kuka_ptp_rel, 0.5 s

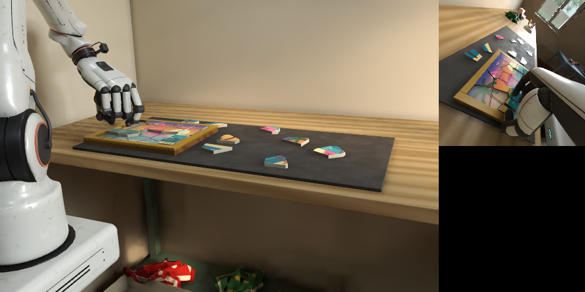R joints -29 16 102 -62 104 102, 518 121 38, 0 0 -100, -12 -99 0, 25, tips 24 34 155, 24 99 157, 9 62 105, -14 57 93, -31 56 84. Torso joints 358. Camera -385 -569 309, 88 38 -29, 39 -92 -3

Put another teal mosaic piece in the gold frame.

PTP_REL {A1 7.43, A2 6.28, A3 -9.23, A4 -2.25, A5 -0.73, A6 -6.57}
GRIP(25.4)
